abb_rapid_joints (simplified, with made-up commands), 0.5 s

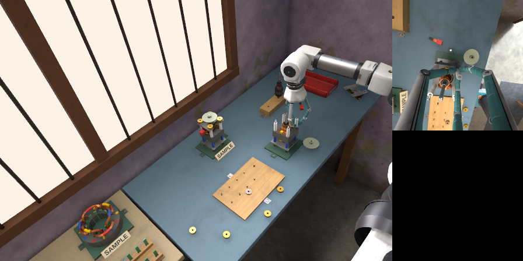R joints 100 73 -94 79 -94 97 25, 515 -523 135, -6 -10 -99, -94 33 3, 8, tips 0 -9 200, 9 4 201, -11 6 201. Torso joints 314. Base. Camera 60 319 1004, 60 -42 -68, -68 -72 -15
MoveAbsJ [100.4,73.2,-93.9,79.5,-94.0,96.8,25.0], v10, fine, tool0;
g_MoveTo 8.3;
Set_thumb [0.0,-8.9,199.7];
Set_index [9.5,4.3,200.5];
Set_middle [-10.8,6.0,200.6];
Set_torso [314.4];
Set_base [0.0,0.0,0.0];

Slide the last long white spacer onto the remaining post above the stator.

MoveAbsJ [97.8,76.6,-92.3,79.6,-90.0,91.9,39.9], v30, fine, tool0;
g_MoveTo 0.0;
Set_thumb [0.0,-4.5,198.2];
Set_index [4.1,2.2,198.8];
Set_middle [-5.3,1.7,198.7];
Set_base [0.0,0.1,0.0];
